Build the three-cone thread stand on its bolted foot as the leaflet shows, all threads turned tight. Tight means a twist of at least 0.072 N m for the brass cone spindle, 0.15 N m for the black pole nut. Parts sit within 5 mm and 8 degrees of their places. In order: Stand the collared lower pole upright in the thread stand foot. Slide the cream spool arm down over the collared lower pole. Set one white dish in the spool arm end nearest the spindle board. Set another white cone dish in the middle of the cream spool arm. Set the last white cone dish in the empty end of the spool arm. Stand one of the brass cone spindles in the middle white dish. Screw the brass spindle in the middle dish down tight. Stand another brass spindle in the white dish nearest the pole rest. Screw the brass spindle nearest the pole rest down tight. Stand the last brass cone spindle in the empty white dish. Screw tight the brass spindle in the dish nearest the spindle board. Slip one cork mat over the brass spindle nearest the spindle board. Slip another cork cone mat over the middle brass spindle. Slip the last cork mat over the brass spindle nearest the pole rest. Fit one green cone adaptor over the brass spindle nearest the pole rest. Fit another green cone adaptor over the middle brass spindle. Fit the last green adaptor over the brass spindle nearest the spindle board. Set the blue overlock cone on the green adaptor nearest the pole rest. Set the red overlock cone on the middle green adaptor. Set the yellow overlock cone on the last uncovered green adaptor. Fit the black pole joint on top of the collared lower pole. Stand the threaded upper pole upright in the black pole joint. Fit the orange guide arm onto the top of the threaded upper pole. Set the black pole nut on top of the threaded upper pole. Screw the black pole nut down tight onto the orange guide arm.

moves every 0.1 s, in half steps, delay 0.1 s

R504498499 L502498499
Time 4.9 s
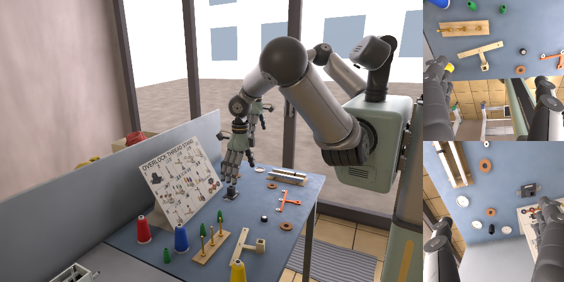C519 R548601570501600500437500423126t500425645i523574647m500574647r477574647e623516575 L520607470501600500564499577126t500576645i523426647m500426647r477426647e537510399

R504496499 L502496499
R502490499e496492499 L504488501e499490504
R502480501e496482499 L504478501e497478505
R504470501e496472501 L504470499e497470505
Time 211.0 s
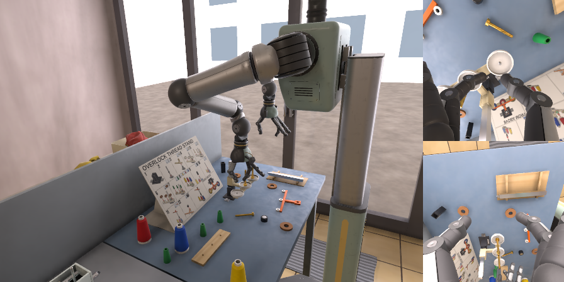C519 R569614599501600500585499448069t500456645i523603629m500543647r477600632e622512639 L526638518498600499406498466021t500520645i523401632m500482646r477397629e474537478

L541516510497538502500
L537516507497538502500
L534516505498538501500e522506540
L530514503497538499500
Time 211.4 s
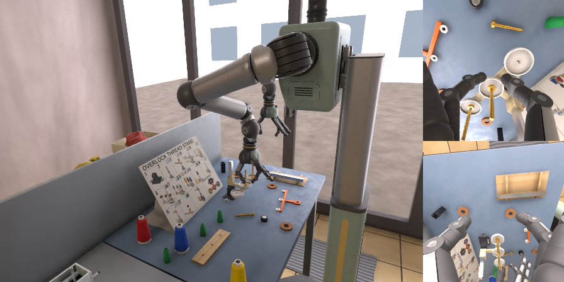C519 R569614599501600499585499448069t500456645i523603629m500543647r477600632e622512639 L534642521496600497400496495022t500521645i523401632m500481646r477397629e480540488

L529514501497538499500
L525516499498538501500
L521516496498538501500
L518516496498538501500
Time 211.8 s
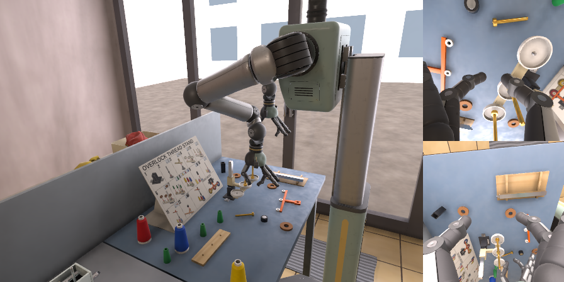C519 R569614599501600499585499448069t500456645i523603629m500543647r477600632e622513639 L540646522495600497403496524022t500521645i523401632m500481646r477397629e484542495

L515516493498538501500
L511516491498538501500
L508516486497538502500
L505516485498536501500
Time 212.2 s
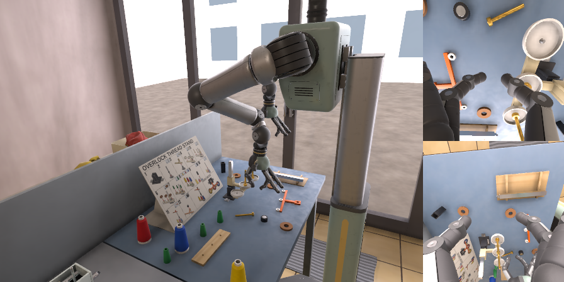C519 R569614599501600499585499448069t500456645i523603629m500543647r477600632e622512639 L543650521493600497414496551022t500521645i523401632m500481646r477397629e488543499

L501516483498538501500
L496516482498538501500
L494516478496538500500e498506492
L490514476496538500500e492514479
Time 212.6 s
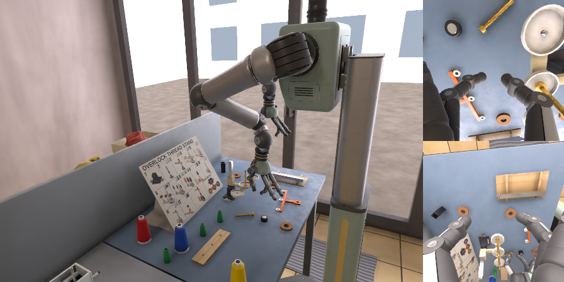C519 R569614599501600499585499448069t500456645i523603629m500543647r477600632e622513639 L544653518492600498432496573022t500521645i523401632m500481646r477397629e489544500

L488516472498538501500e488522465
L484516470498538501500e485528453
L480516468498538501500e483526445
L477516467498538501500e482518448
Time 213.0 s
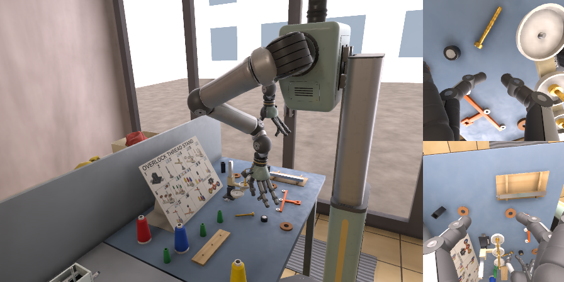C519 R569614599501600499585499448069t500456645i523603629m500543647r477600632e622513639 L541657513490600498456498590022t500521645i523401632m500481646r477397629e487548493

L475516466497538502500e482518443
L474516465497538502500e482522433
L472516466498536501500e483512438
L477514470498530501500e486506450
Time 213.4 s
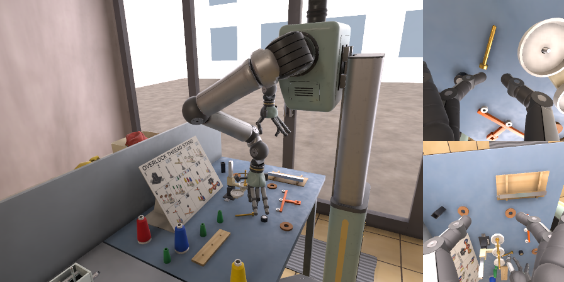C519 R569614599501600499585499448069t500456645i523603629m500543647r477600632e622513639 L535661506489599499483499599022t500521645i523401632m500481646r477397629e483553480

L484510477498524501500e490506457
L493504488e495504473
L499500494500504500500e498500489
hold
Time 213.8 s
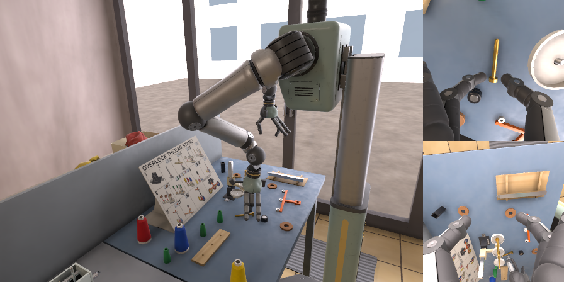C519 R569614599501600500585499448069t500456645i523603629m500543647r477600632e622512639 L531663502488599500500500600022t500521645i523401632m500481646r477397629e481554471

hold
L498516501
L497532502500502500500e508520486
L499536498e511530472
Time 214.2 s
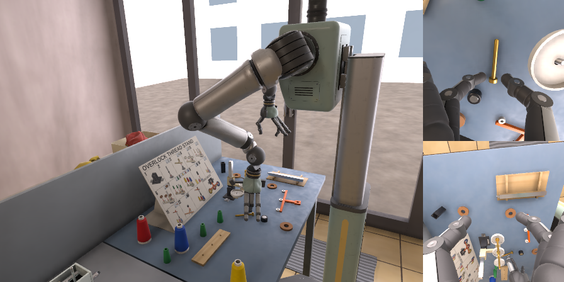C519 R569614599501600499585499448069t500456645i523603629m500543647r477600632e622512639 L531664502488599500501500600022t500521645i523401632m500481646r477397629e481555471

L501532497e510524478
L501518497
hold
L501502497t500500501
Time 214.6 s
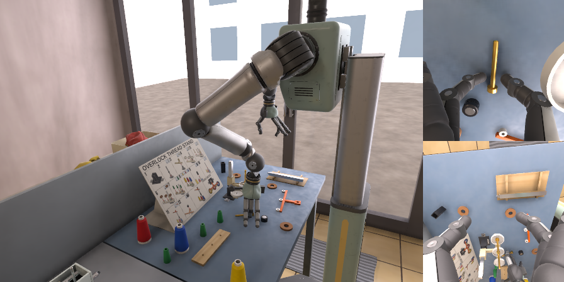C519 R569614599501600500585499448069t500456645i523603629m500543647r477600632e622512639 L531670502488599500502500600021t500520644i523401632m500481646r477397629e483560467

hold
Lt500499500i500497497m500504499
Lt500493498i500499499m500513496r500503502
Lt500487495i500502502m500521491r500506505
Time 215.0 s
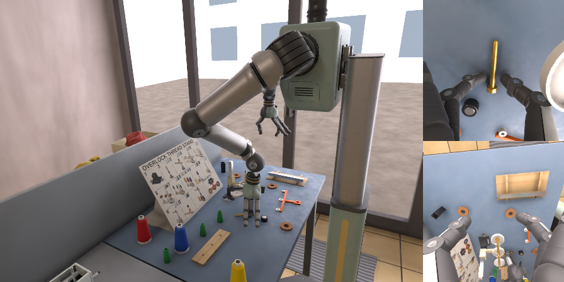C519 R569614599501600499585499448069t500456645i523603629m500543647r477600632e622512639 L531670503488599500502500600020t500519644i523401632m500482646r477397629e483560467

L501502494499500498500t500485494i500505504m500522490r500506505
Lt500487495i500506504m500516493r500506505
Lt500491497i500505504m500510496r500506505
Lt500495499i500504503m500504499r500507505
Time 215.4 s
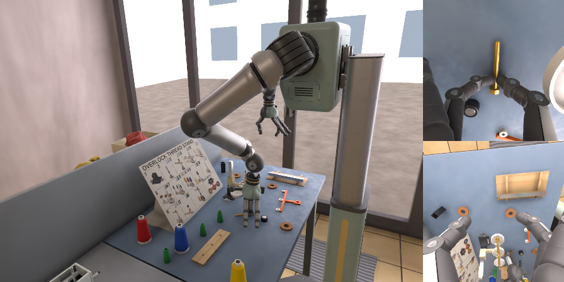C519 R569614599501600499585499448069t500456645i523603629m500543647r477600632e622512639 L531671502489599500502500600000t500513642i523406637m500495642r477404634e483560467

Lt500499501i500503502m500500501r500504503
Lt500499500i500501500r500500499
Lt500500499i500498499m500501499r500496497
hold
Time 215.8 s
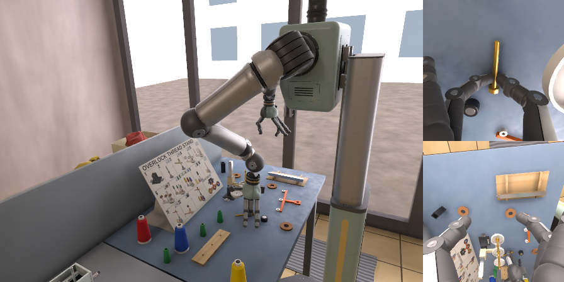C519 R569614599501600499585499448069t500456645i523603629m500543647r477600632e622512639 L531671502489599500502500600002t500513643i523411640m500492644r477409638e483560467

Lt500501500m500501499
L501500497502498496500t500501500m500501499
L500500500504498488500
L500498500505498485500
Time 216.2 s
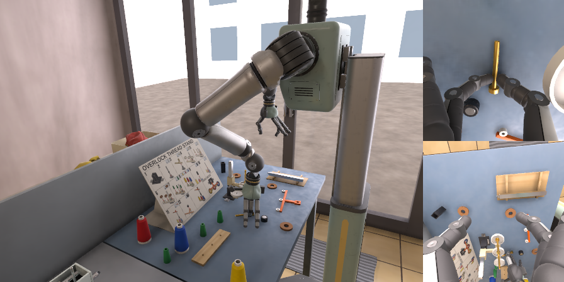C519 R569614599501600499585499448069t500456645i523603629m500543647r477600632e622512639 L531671502490600500501500600004t500513642i523407638m500492643r477405636e483559466

L499498498505496485500
L502500499504496488500m500502499
hold
hold
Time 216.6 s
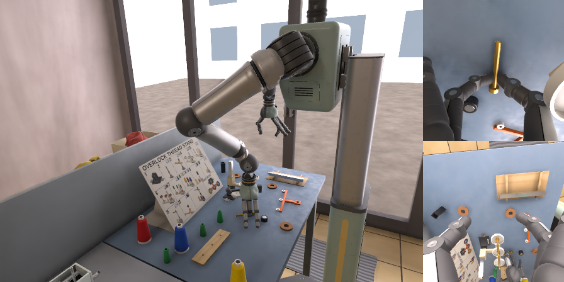C519 R569614599501600499585499448069t500456645i523603629m500543647r477600632e622512639 L531671503501600503498497600004t500514642i523408638m500492642r477405635e480557461

Lt500499499
hold
hold
hold
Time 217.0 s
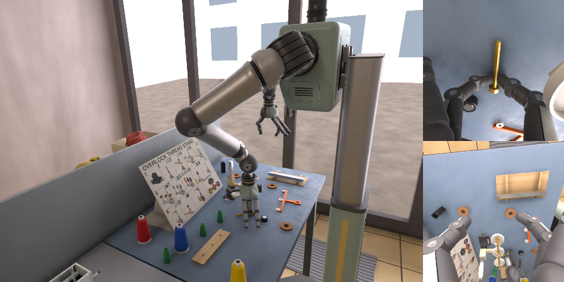C519 R569614599501600499585499448069t500456645i523603629m500543647r477600632e622512639 L532671503501600503498497600004t500514642i523408638m500493642r477405635e480556460

Lt500503500m500498500
Lt500504500m500497500
Lt500504500m500497500
Lt500502500
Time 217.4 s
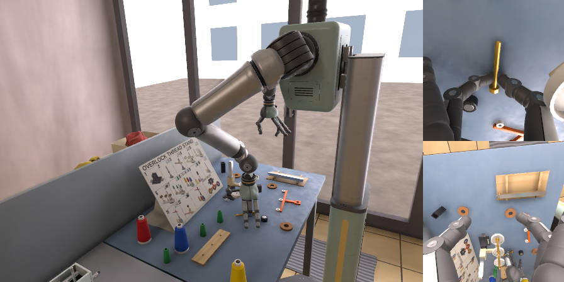C519 R569614599501600499585499448069t500456645i523603629m500543647r477600632e622512639 L532671503501600503498497600007t500516642i523408638m500491642r477405635e480556460

Lt500502501i500496497m500494502r500497498
Lt500503502i500494495m500492503r500495496
Lt500504502i500494495m500492503r500495495
Lt500503502i500494495m500494502r500496496
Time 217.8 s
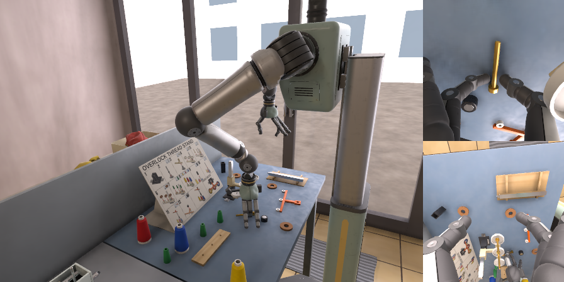C519 R569614599501600499585499448069t500456645i523603629m500543647r477600632e622512639 L532671503501600503498497600015t500519643i523405636m500486644r477402633e480556460

Li500495496
L502500499498500501500t500502501m500496502r500498498
L506500499494500501500
L509502499493500500500m500496502
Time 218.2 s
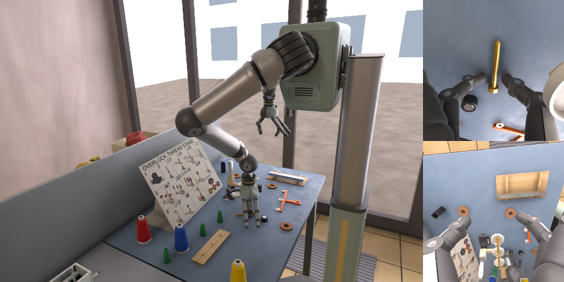C519 R569614599501600500585499448069t500456645i523603629m500543647r477600632e622512639 L532671503501600503498497600022t500522644i523398630m500481645r477402634e480557461

L506506499r500498498
hold
L502504496
L502502496t500502501r500496496
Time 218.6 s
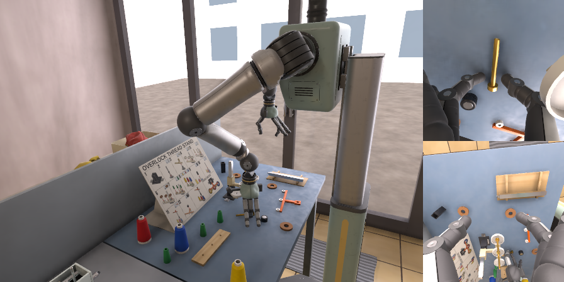C519 R569614599501600499585499448069t500456645i523603629m500543647r477600632e622512639 L532671503501600500498500600024t500521644i523398630m500480646r477405636e481557463

Lr500495496
hold
hold
L502502496t500499501i500499499m500502501r500494495
L502500496t500496500m500505500
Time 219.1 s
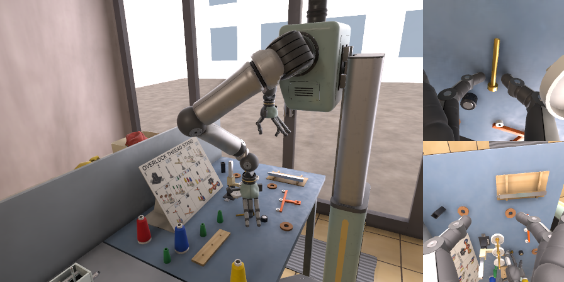C519 R569614599501600499585499448069t500456645i523603629m500543647r477600632e622512639 L532670503501600500498500600024t500521644i523398630m500480647r477402633e481557463

hold
L502502496t500495500m500506500
Lt500495500m500505500
Lm500505500
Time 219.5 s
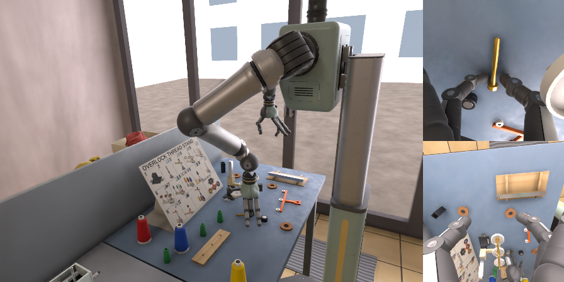C519 R569614599501600499585499448069t500456645i523603629m500543647r477600632e622512639 L533670503501600500498500600015t500518645i523398630m500485647r477398630e481557463

Lt500495500m500506500
Lt500495500m500505500
Lm500505500
Lt500498500m500506500
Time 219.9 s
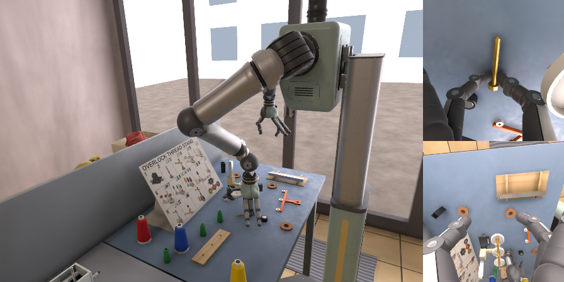C519 R569614599501600499585499448069t500456645i523603629m500543647r477600632e622512639 L533670503501600500498500600005t500513645i523398630m500490647r477398630e481557463

Lt500498499i500499499m500505498
Lt500495497i500502502m500509495r500503502
Lt500494497i500506505m500509495r500507506
L501500497t500493498i500508507m500510496
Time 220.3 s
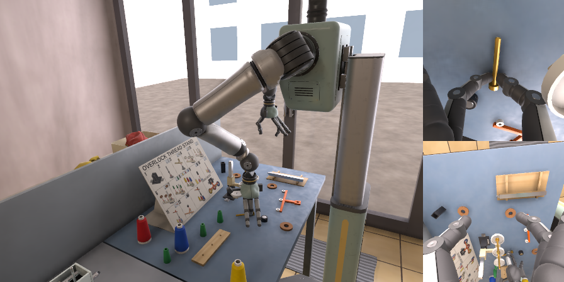C519 R569614599501600499585499448069t500456645i523603629m500543647r477600632e622512639 L533670503501600500498500600003t500513645i523400631m500492646r477400631e481557463

Li500508506r500506505
Lt500493498i500507505r500507505
hold
L501496497r500505503
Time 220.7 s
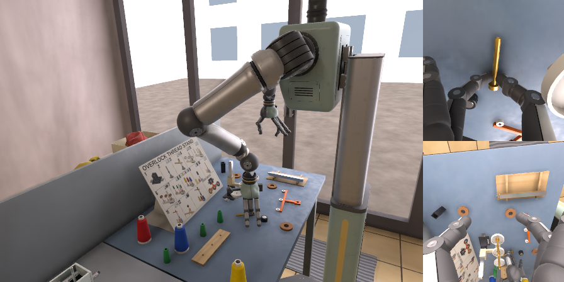C519 R569614599501600499585499448069t500456645i523603629m500543647r477600632e622512639 L533670503501600500498500600002t500512645i523411640m500492647r477408638e481557463

L501492497i500499499r500505503
L501488497r500506504
L500484496r500506503
L500480493
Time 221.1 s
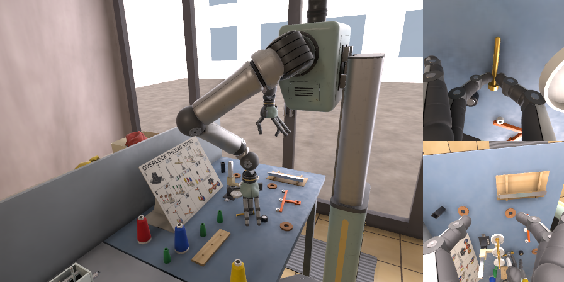C519 R569614599501600499585499448069t500456645i523603629m500543647r477600632e622512639 L533669502501600500498500600002t500512645i523415643m500492647r477414641e480557463

L502476487
L502476485r500504502
L502476480
L502480480
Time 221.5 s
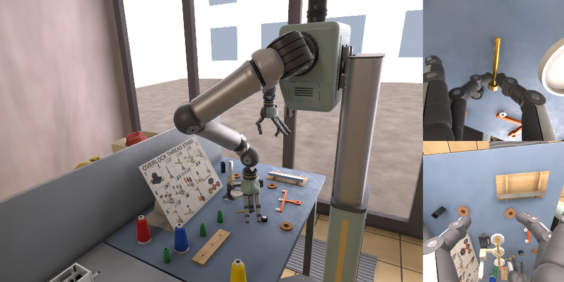C519 R569614599501600499585499448069t500456645i523603629m500543647r477600632e622512639 L533664500501600500498500600002t500512645i523416643m500492647r477419644e479554461

L500490488
L500498496
hold
hold
hold
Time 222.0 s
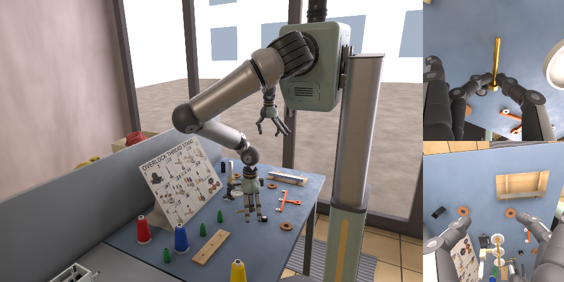C519 R569614599501600499585499448069t500456645i523603629m500543647r477600632e622512639 L533662498501600500498500600002t500512645i523416643m500492647r477421645e478553459

L499494498500492493500
L498488497501480486500t500492496m500514493r500501500
L495482496501474483500t500491496m500515493
L495480496502470480500r500501500
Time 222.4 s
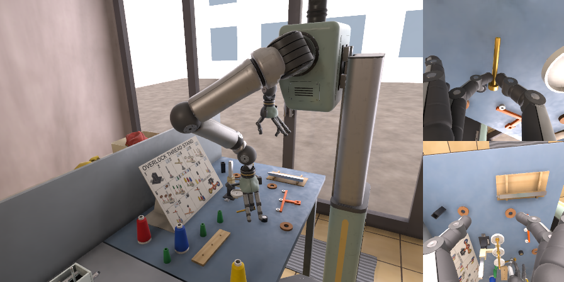C519 R569614599501600499585499448069t500456645i523603629m500543647r477600632e622512639 L532660498508600500489501599002t500512644i523416643m500492647r477422645e477552456

L496482498501468478500m500515493
L496482498500468477500
L496482498500470477500
L495482496500470477500
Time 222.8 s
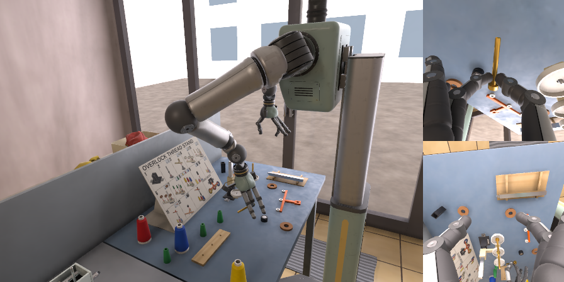C519 R569614599501600499585499448069t500456645i523603629m500543647r477600632e622512639 L532656498524597504466505594002t500511644i523416643m500492647r477422645e475548445

L496484498498468478500
L496484498497468476500
L496484498497470476500
L496486498497470476500
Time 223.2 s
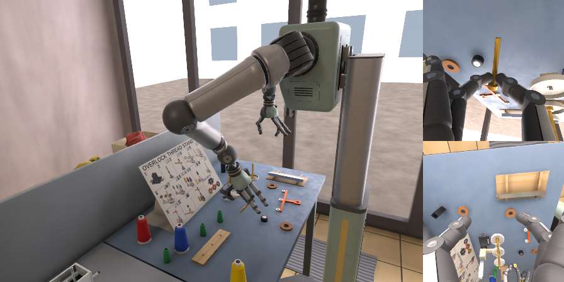C519 R569614599501600499585499448069t500456645i523603629m500543647r477600632e622512639 L531653498539592509447515583002t500511644i523416643m500492647r477422645e475546436

L496486498497470476500
L496486498495470477500
L496488498494472475500e503494482
L497488499494472475500
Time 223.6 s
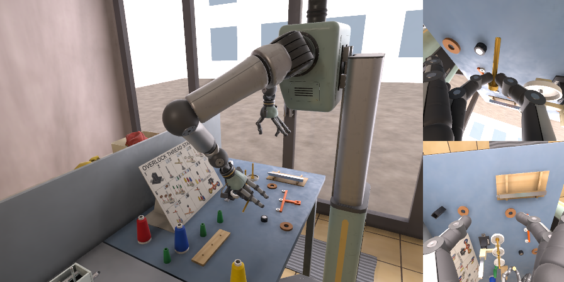C519 R569614599501600500585499448069t500456645i523603629m500543647r477600632e622512639 L530650498552584516433528569002t500511644i523416643m500492647r477422645e477545428

L496488500494472475500
L496488500493472474500
L497488499493472474500
L497488499493474474500
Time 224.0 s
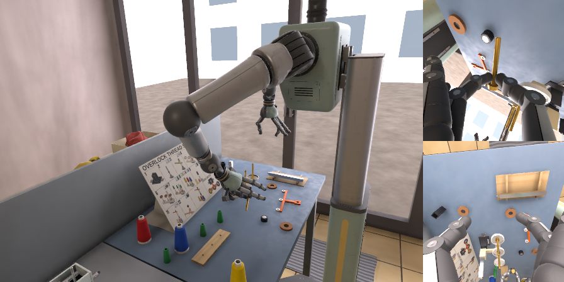C519 R569614599501600500585499448069t500456645i523603629m500543647r477600632e622512639 L529647499563574524428545552002t500511644i523416643m500492647r477422645e478545424

L497490499491474475500
L496490500491474475500
L497490502492474472500
L498492501492474472500
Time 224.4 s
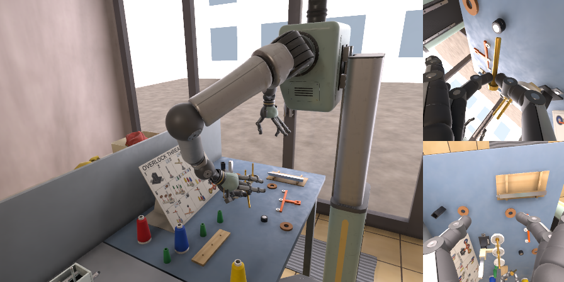C519 R569614599501600500585499448069t500456645i523603629m500543647r477600632e622512639 L529644499571562533430562534002t500511644i523416643m500492647r477422645e480546420

L497492499490476473500
L497494499490476473500
L497494502490474473500
L498494501489476471500
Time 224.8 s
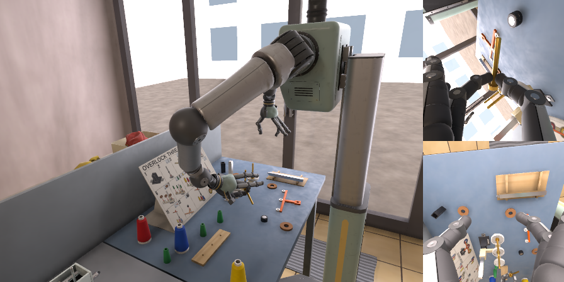C519 R569614599501600500585499448069t500456645i523603629m500543647r477600632e622512639 L528643500576549543440578517002t500511644i523416643m500492647r477422645e482548418

L498492501491476470500
L499494503492476472500
L497494502489478471500
L497494502490480473500
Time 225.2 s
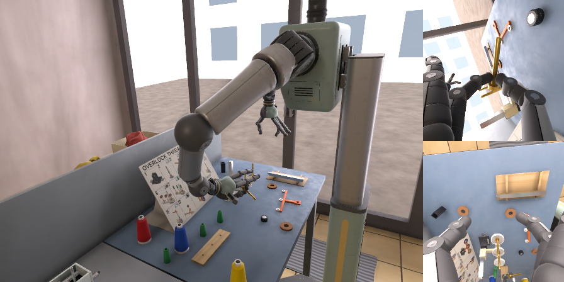C519 R569614599501600500585499448069t500456645i523603629m500543647r477600632e622512639 L527641501577536553457590501002t500511644i523416643m500492647r477422645e486552415

L498498501495486484500
L502500499
L502498499502500499500
hold
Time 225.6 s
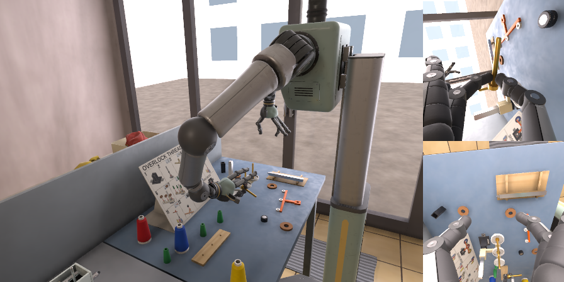C519 R569614599501600500585499448069t500456645i523603629m500543647r477600632e622512639 L526641502576530558467594494002t500511644i523416643m500492647r477422645e488554414

L502500499500500500500
L503500501499498498500
L501496502495490489500
L498494501493482476500
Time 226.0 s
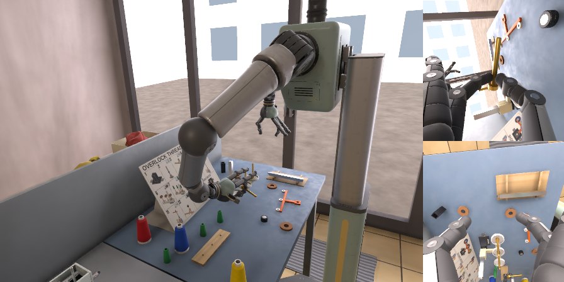C519 R569614599501600500585499448069t500456645i523603629m500543647r477600632e622512639 L526641502576529559469595494002t500511644i523416643m500492647r477422645e488554414

L498496501491480470500
L499498503491480470500
L499496503492478468500
L499498503492478468500
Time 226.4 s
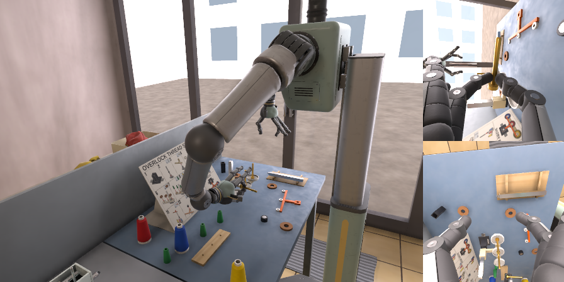C519 R569614599501600500585499448069t500456645i523603629m500543647r477600632e622512639 L526640503571517568492598483002t500511644i523416643m500492647r477422645e492558412

L500498504493480469500
L498498504493480469500
L498498504492480468500
L499500503492480468500
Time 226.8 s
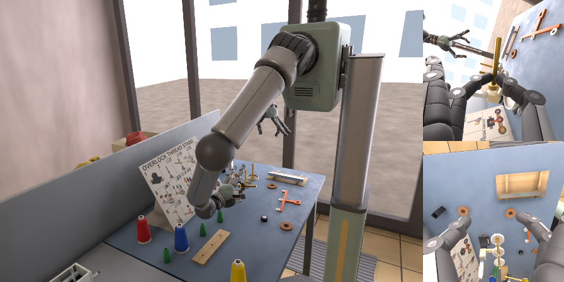C519 R569614599501600500585499448069t500456645i523603629m500543647r477600632e622512639 L525639504563505578519596478002t500511644i523416643m500492647r477422645e499563409

L500500504493480469500
L501500506493480469500
L499500506494480468500
L499500506494478468500
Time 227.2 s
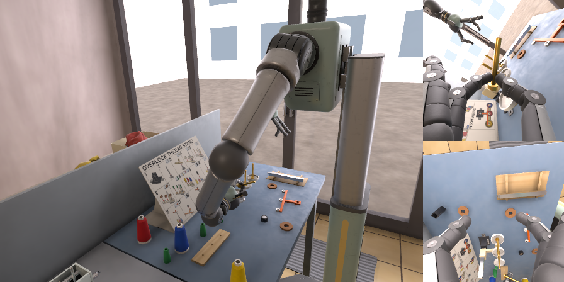C519 R569614599501600500585499448069t500456645i523603629m500543647r477600632e622512639 L524639506551497586545587477002t500511644i523416643m500492647r477422645e507568406

L501500506494480468500
L501502506496480467500
L500502507496480467500
L500504507496480467500
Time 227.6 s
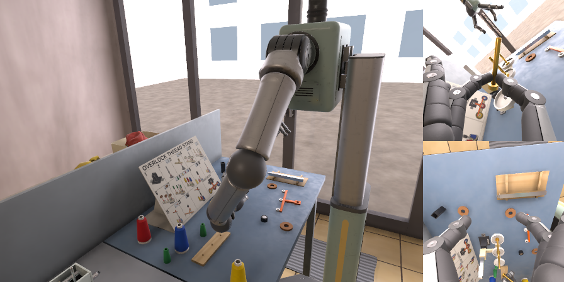C519 R569614599501600500585499448069t500456645i523603629m500543647r477600632e622512639 L523639508536489593567572482002t500511644i523416643m500492647r477422645e517573403

L500504507496478467500
L501504509496478467500
L502504508499480468500e553516498
L501504509500480469500
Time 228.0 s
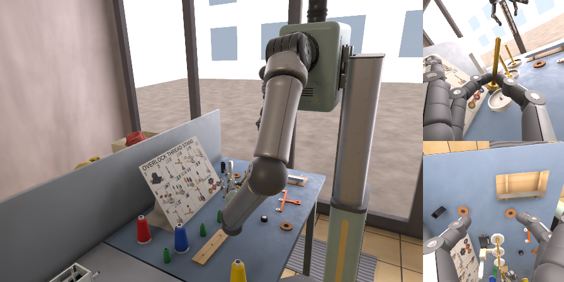C519 R569614599501600500585499448069t500456645i523603629m500543647r477600632e622512639 L522640510518485597585552492002t500511644i523416643m500492647r477422645e530577402

L501506509499478468500
L501506509501478467500
L502506511502478468500m500516492
L500508512500478469500
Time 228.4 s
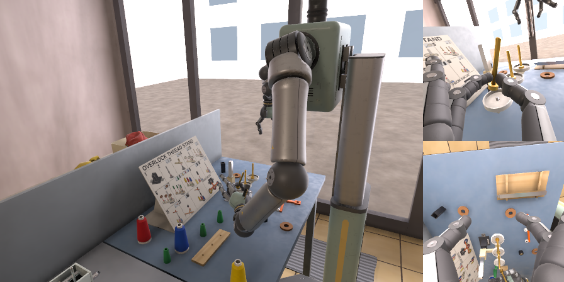C519 R569614599501600500585499448069t500456645i523603629m500543647r477600632e622512639 L521641512499483599595529506002t500511644i523416643m500492647r477422645e543581402

L502508511502478468500
L501508509503478470500
L501506509501480476500
L500504507501486483500
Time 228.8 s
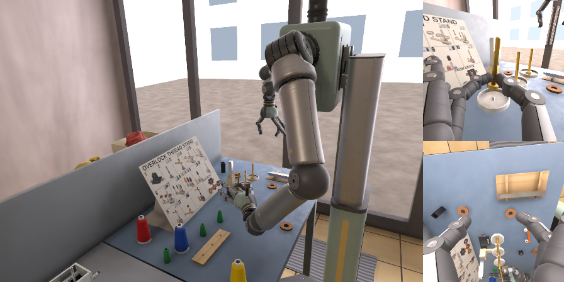C519 R569614599501600500585499448069t500456645i523603629m500543647r477600632e622512639 L520643515479484597597507522001t500511644i523416643m500492647r477422645e557584405

L499502503501492490500
hold
hold
L502506499497500499500
